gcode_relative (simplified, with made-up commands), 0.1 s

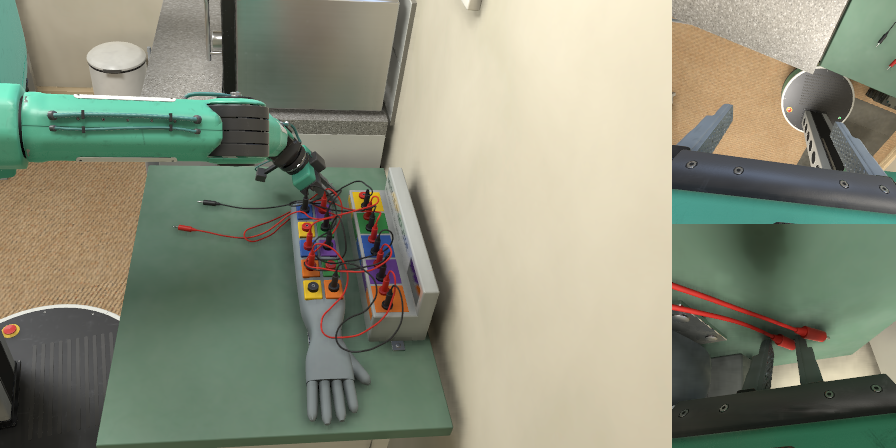R 734 -3 16, 66 -10 -74, 16 99 1, 25. L 320 329 411, 0 0 -100, 0 -100 0, 110. Camera 332 -1048 931, 28 69 -67, 95 -29 10

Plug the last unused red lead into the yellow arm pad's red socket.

T1 G91 G1 X0.0 Y0.0 Z0.0 A0.0 B0.0 C0.0 S0.0
